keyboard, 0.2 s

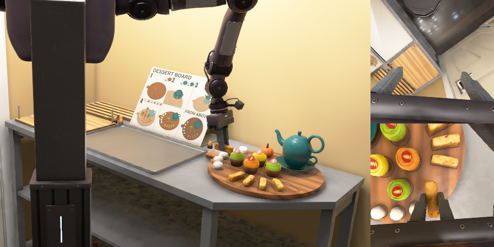R 167 548 1574, 20 97 -13, -56 0 -83, 20. L -610 73 1822, 0 100 0, -99 0 -16, 110. Base. Camera 665, 2 29 96, 100 -5 0

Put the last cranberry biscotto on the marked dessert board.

R> d41 r4 s21 e6 x5
